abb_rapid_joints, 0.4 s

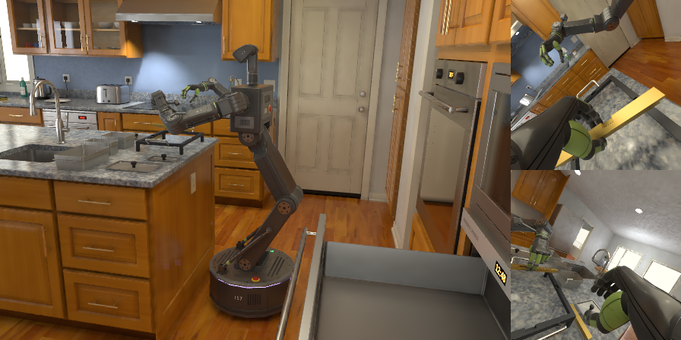R joints 52 51 -12 73 109 -78 -40, 561 -338 1171, 24 55 -80, 57 58 58, 34, tips 15 22 124, 21 71 126, 4 72 125, -12 72 121, -27 74 109. L joints 68 22 -53 83 91 -76 -40, 513 -3 1049, 5 -14 -99, 1 99 -14, 20, tips 15 -27 125, 23 -62 125, 6 -62 125, -10 -42 56, -22 -42 51. Torso joints 470. Base. Camera -656 2260 1487, 27 -93 -27, -96 -28 2
T_ROB_R: MoveAbsJ [52.4,51.4,-11.7,72.9,109.1,-78.0,-40.2], vmax, fine, tool0;
T_ROB_R: g_MoveTo 34.4;
T_ROB_R: Set_thumb [15.2,22.0,124.3];
T_ROB_R: Set_index [21.4,71.1,125.8];
T_ROB_R: Set_middle [4.4,71.7,125.4];
T_ROB_R: Set_ring [-12.4,71.8,121.5];
T_ROB_R: Set_little [-27.4,73.7,109.3];
T_ROB_L: MoveAbsJ [67.5,22.2,-53.4,83.2,90.9,-76.3,-40.3], vmax, fine, tool0;
T_ROB_L: g_MoveTo 19.8;
T_ROB_L: Set_thumb [15.1,-26.9,124.9];
T_ROB_L: Set_index [23.5,-61.7,125.2];
T_ROB_L: Set_middle [6.2,-61.6,125.2];
T_ROB_L: Set_ring [-10.1,-41.9,56.2];
T_ROB_L: Set_little [-22.0,-42.0,51.0];
Set_torso [469.8];
Set_base [0.0,0.0,0.0];

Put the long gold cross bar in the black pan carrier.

T_ROB_R: MoveAbsJ [52.3,51.5,-11.6,73.3,109.1,-77.8,-40.0], vmax, fine, tool0;
T_ROB_R: Set_thumb [15.4,22.5,124.4];
T_ROB_R: Set_middle [4.6,71.5,125.0];
T_ROB_R: Set_ring [-12.4,71.7,121.5];
T_ROB_R: Set_little [-27.5,73.6,109.3];
T_ROB_L: MoveAbsJ [67.5,22.3,-53.3,83.4,91.0,-76.4,-40.2], vmax, fine, tool0;
T_ROB_L: g_MoveTo 4.9;
T_ROB_L: Set_thumb [15.9,-38.2,122.3];
T_ROB_L: Set_index [22.8,-57.4,123.9];
T_ROB_L: Set_middle [6.1,-55.6,123.3];
T_ROB_L: Set_ring [-10.1,-42.9,55.2];
T_ROB_L: Set_little [-21.6,-42.1,50.8];
Set_base [24.3,-53.4,3.0];
